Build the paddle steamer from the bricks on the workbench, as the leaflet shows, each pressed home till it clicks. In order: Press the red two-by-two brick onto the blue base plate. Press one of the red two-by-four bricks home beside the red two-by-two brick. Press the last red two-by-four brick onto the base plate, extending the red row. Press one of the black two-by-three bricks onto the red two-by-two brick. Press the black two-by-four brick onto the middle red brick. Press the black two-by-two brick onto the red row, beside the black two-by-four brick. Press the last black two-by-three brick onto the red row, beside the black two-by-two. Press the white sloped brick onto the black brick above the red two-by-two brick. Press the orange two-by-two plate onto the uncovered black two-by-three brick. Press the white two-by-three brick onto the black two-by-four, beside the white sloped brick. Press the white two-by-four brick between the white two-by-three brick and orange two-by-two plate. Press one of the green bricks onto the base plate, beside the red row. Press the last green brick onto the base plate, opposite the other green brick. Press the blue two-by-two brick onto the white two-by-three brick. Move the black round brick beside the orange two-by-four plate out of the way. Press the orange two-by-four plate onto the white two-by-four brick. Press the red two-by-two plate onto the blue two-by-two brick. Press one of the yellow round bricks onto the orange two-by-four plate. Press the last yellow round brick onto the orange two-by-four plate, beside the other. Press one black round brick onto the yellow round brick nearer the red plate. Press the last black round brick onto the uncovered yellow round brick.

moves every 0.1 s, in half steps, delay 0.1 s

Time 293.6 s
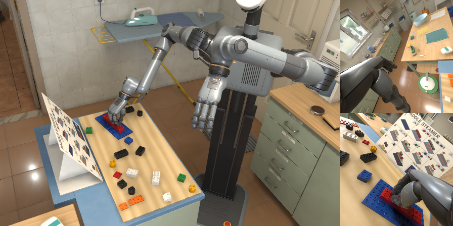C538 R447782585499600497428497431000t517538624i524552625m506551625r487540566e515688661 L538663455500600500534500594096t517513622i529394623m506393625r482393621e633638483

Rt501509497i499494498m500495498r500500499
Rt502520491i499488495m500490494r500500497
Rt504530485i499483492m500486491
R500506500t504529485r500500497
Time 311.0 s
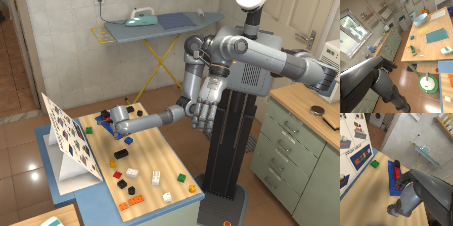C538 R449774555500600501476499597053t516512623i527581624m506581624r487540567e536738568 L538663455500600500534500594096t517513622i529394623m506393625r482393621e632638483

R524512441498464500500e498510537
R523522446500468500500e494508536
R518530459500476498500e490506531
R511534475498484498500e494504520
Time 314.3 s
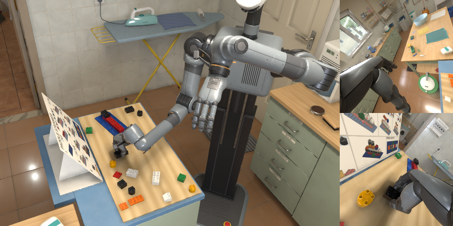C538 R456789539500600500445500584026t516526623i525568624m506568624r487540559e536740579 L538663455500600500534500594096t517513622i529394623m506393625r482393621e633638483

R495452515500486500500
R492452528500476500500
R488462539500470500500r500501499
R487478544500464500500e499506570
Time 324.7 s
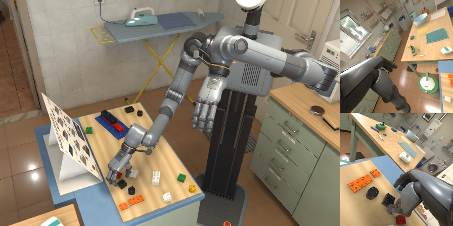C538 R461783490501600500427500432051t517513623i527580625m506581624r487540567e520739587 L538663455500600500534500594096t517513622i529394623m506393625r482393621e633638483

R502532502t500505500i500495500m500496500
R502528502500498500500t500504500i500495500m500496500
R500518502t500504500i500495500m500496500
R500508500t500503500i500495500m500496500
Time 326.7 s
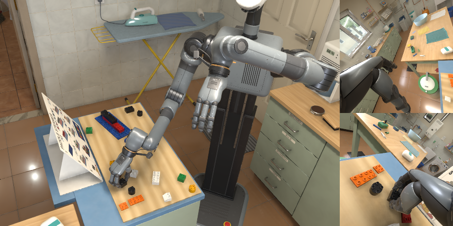C538 R462788491501600500428500431026t516524623i525566625m506566624r487540560e521739587 L538663455500600500534500594096t517513622i529394623m506393625r482393621e633638483

R491454553500502500500
R488464574
R483480590r500501498
R481492600500500498500
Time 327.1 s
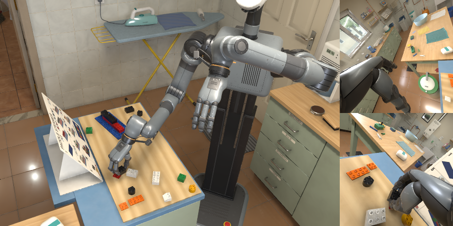C538 R460779504500600499427500432026t516524623i525566625m506566624r487541558e522739596 L538663455500600500534500594096t517513622i529394623m506393625r482393621e633638483

R480500605
R480500605500502498500
R482500602
R482500602
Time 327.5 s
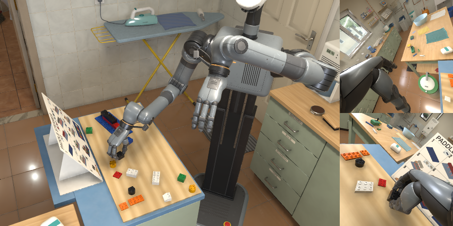C538 R456778526501600499426500432026t516524623i525566625m506566624r487542556e525738613 L538663455500600500534500594096t517513622i529394623m506393625r482393621e632638483

R482502604500502500500
R480502605
R480502605
R482500602
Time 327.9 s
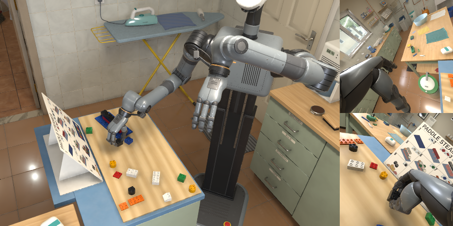C538 R452778548501600498426499433026t516524623i525566625m506566624r487542556e530732629 L538663455500600500534500594096t517513622i529394623m506393625r482393621e632638483

R482500602500502498500
R482502602
R482500596
R485500587
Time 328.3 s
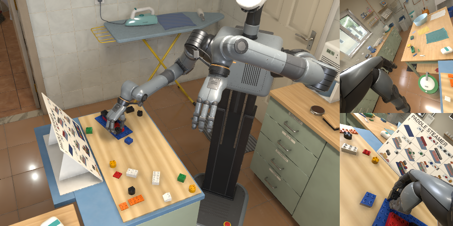C538 R448778571501600498425500433026t516524623i525566625m506566624r487542556e534724642 L538663455500600500534500594096t517513622i529394623m506393625r482393621e633638483

R487500572
R492502555500502500500
R493502534
R496506519
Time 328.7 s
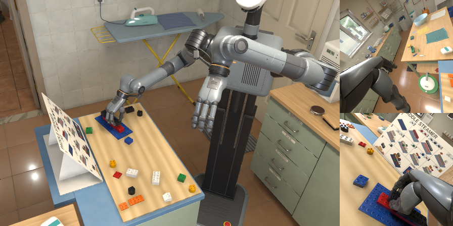C538 R445778585501600498425499434026t516524623i525566625m506566624r487542556e536717650 L538663456500600500534500594096t517513622i529394623m506393625r482393621e633638483

R498508509
R500510502
R502508500
hold
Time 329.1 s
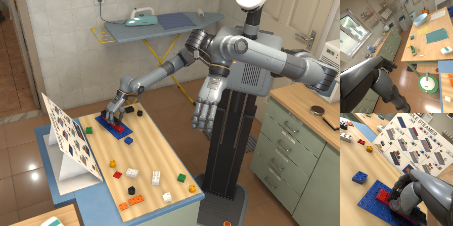C538 R445780586501600498425500434026t516524623i525566625m506566624r487542556e536716651 L538663455500600500534500594096t517513622i529394623m506393625r482393621e633638483

R500500500
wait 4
R499502504
R499506506500500502500
R499506506501502504500
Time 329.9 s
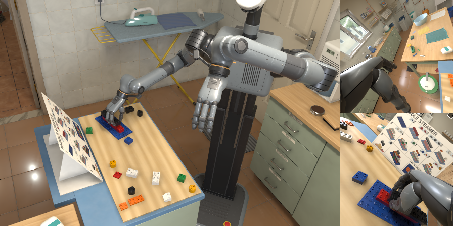C538 R445780586501600498425500434026t516524623i525566625m506566624r487542556e536717651 L538663455500600500534500594096t517513622i529394623m506393625r482393621e633638483

R499506504
R498504502500500502500
R500504502
R500504500
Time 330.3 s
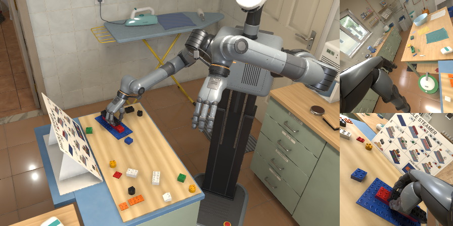C538 R444782588499600498424498435026t516524623i525566625m506566624r487542556e537717650 L538663455500600500534500594096t517513622i529394623m506393625r482393621e633638483

R498506500
R500506500t506532489m500486494r500501500
R500508500
R500514500
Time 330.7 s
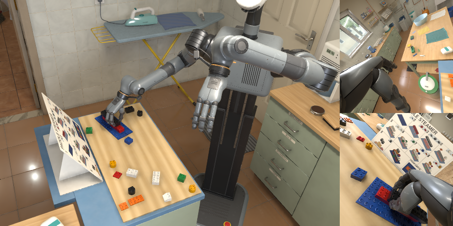C538 R444783588499600498425498434026t516524623i525566625m506566624r486542556e537717650 L538662455500600500534500594096t517513622i529394623m506393625r482393621e633638483

R500520500
R500524500
R500524500
R500526500t503532489m500487495
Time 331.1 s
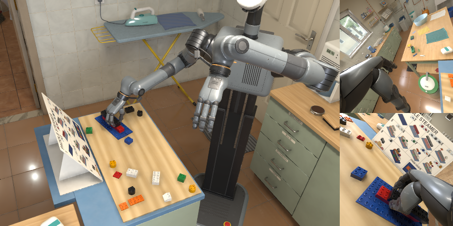C538 R444784588498600498425498434026t517524623i525565625m506566624r486543556e537718650 L538662456500600500534500594096t517513622i529394623m506393625r482393621e632638483

hold
hold
R500520500t503525492i499487496m500490496
R500514500t501509498i500496499m500497499
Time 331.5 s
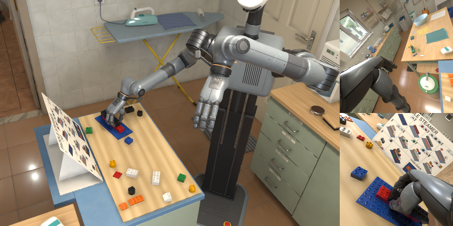C538 R444784588498600499425498434025t516524623i525565624m506566624r486543556e537718649 L539662456500600500534500594096t517513622i529394623m506393625r482393621e632638483

R500510500t500499500i500501500m500501500
R500504500t500499500 L496500499
R500500502t500499500i500502500m500502500 L498500500
R500496502t500499500i500502500m500502500
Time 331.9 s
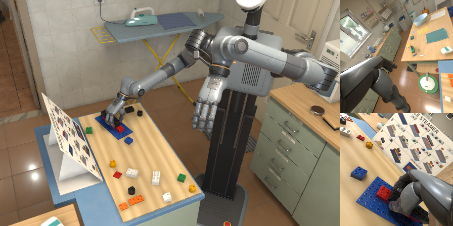C538 R444784588499600499424498434030t516521623i525567625m506567624r486543556e537718650 L538663455500600500534500594096t517513622i529394623m506393625r482393621e633638483

R500488500t500496500i501507500m500506500r500499502
R500478500t501490500i501512500m500511500r500499505
R502466502500502500500t501491500i501511500m500511501r500497507 L500500500
R503456503502506500500t501495500r500498507
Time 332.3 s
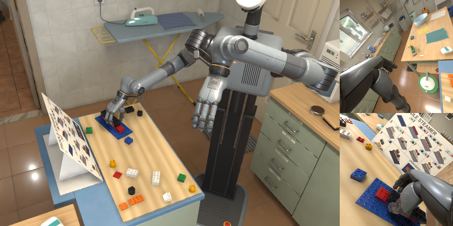C538 R444781588499600499424498434045t517515623i526576625m506576624r487542560e537717650 L538663455500600500534500594096t517513622i529394623m506393625r482393621e633638483

R503462512500514500500t500499500r500499505
R506474519500524500500i500501500r500500503
R510488525500532500500
R510496526500536500500r500500501
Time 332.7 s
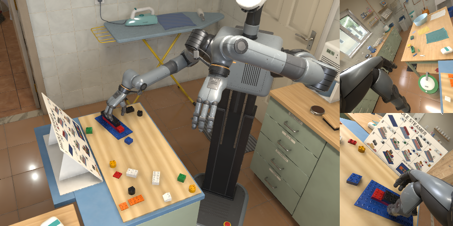C538 R445773591499600499416498445052t517512623i527580625m506581625r487540566e541717651 L538663455500600500534500594096t517513622i529394623m506393625r482393621e633638483

R510500528500538500500
R510500528502538500500e538518477
R510500528502538500500e530508485
R510500528500538500500e528508486
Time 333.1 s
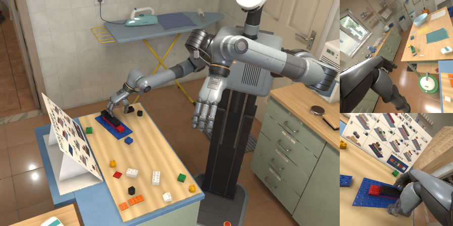C538 R447773597499600499404499471052t517512623i527581625m506581625r487540566e550721646 L538663455500600500534500594096t517513622i529394623m506393625r482393621e633638483

R512502528500540500500e523504491
R512502528500540498500e518504490
R510500528502538500500e518506488
R510500528502538500500e513502495
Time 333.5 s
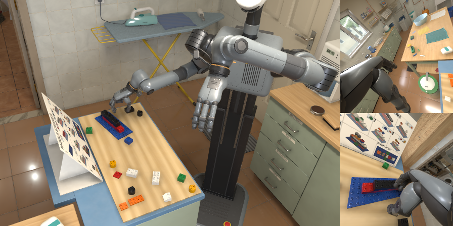C538 R450773603499600499400499500052t517512623i527581625m506581625r487540566e556722644 L538662455500600500534500594096t517513622i529394623m506393625r482393621e633638483

R511500530500538500500e508498500
R511500530500538500500e503496505
R510500528500538498500e501498504
R511500530502538498500e495494507
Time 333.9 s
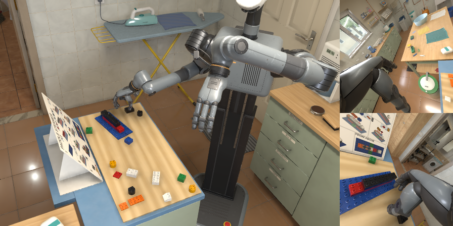C538 R452773610499600499404499528052t517512623i527581625m506581625r487540566e558722643 L538663455500600500534500594096t517513622i529394623m506393625r482393621e633638483

R511500530502538500500e500500498
R511502530502538500500e498502498
R512502528500538500500e493500504
R512500528500538500500e494502499
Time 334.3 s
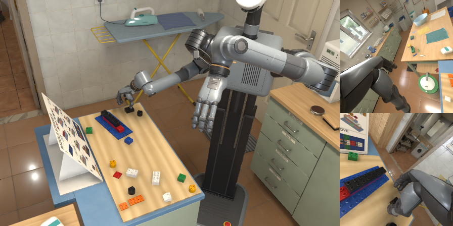C538 R455774616499600500416499555052t517512623i527581625m506581625r487540566e558722643 L538663455500600500534500594096t517513622i529394623m506393625r482393621e633638483

R510500528500538498500e488500503
R510502528500538498500e486500503
R510512528502538500500e486500503
R510522526502534500500e485500505
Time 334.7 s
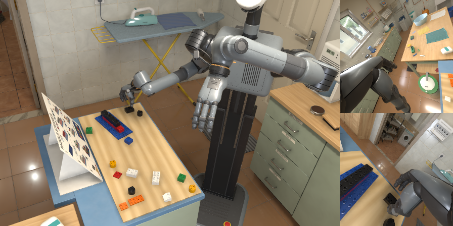C538 R457774622499600499435500576052t517512623i527581625m506581625r487540566e556722644 L538663455500600500534500594096t517513622i529394623m506393625r482393621e633638483

R509532521500526500500e482496510
R505536515500520498500e482494512
R502528510e482492512
R500518502e488490511
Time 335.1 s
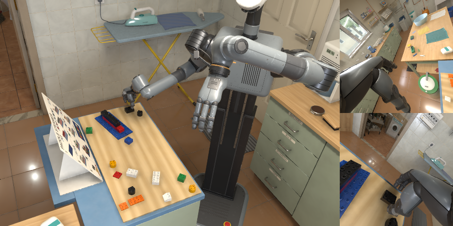C538 R459781627499600500451500587052t517512623i527581625m506581625r487540566e552721646 L538663455500600500534500594096t517513622i529394623m506393625r482393621e633638483

R502508500e493494508
Re498498502
hold
R500500500
